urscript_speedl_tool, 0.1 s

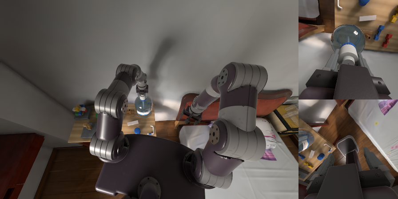R 274 708 294, 0 100 -1, 86 0 -52, 94. L -57 768 537, -1 100 0, -100 -1 2, 55. Base. Camera 1795, 0 84 54, 100 0 0

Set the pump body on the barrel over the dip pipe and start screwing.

speedl(in_tool([0.000, 0.000, 0.000, 0.00, 0.00, 0.00]), a=5) # right
rq_move(0) # right
speedl(in_tool([0.000, 0.000, 0.000, 0.00, 0.00, 0.00]), a=5) # left
rq_move(77) # left
set_base([0.000, 0.000, 0.00])
